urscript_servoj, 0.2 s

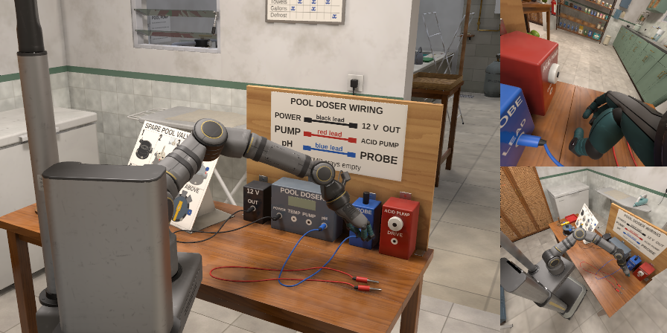R joints 18 64 -59 80 -140 -36 -108, 356 -503 76, 40 -16 -90, -69 -70 -18, 11, tips 14 23 90, 15 56 91, 6 37 62. Torso joints 577. Base. Camera -1040 -353 725, 95 10 -31, 11 -99 0
servoj([0.3056, 1.1087, -1.0261, 1.3912, -2.4457, -0.6306, -1.8934])
rq_move(220)
set_thumb([0.014, 0.023, 0.090])
set_index([0.015, 0.056, 0.091])
set_middle([0.006, 0.037, 0.062])
set_torso([0.577])
set_base([0.000, 0.000, 0.0000])

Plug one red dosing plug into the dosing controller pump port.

servoj([0.2181, 1.2579, -1.1694, 1.4163, -2.4758, -0.7514, -1.5674])
rq_move(219)
set_index([0.014, 0.057, 0.091])
set_middle([0.006, 0.036, 0.062])
